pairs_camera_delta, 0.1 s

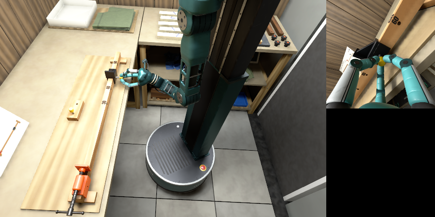R -223 -174 1113, -99 -1 11, 8 61 79, 13, tips 0 -12 152, 14 8 152, -14 8 152. Base. Camera 843, 5 -61 -79

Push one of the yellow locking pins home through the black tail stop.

position x=-6 y=+0 z=+0 grip=-13 thumb thumb_x=+1 thumb_y=+15 thumb_z=-8 index index_x=-20 index_y=-15 index_z=-14 middle middle_x=+20 middle_y=-8 middle_z=-11 | base forward=+0 left=+0 turn_left=+0.0
